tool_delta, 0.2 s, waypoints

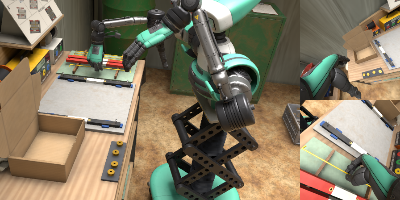R -191 797 1484, 6 90 43, -13 44 -89, 1, tips 15 37 124, 23 53 126, 6 54 125, -10 40 62, -21 39 56. L 27 433 846, 0 100 0, 98 0 18, 96, tips 15 12 123, 21 -106 124, 4 -106 125, -13 -107 122, -28 -104 102. Base. Camera 1701, 5 55 83, 100 -9 0

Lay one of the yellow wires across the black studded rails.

R500501500519499499499t501503499i500498499m500499500r500500501l500500500 L500500500 B500500500
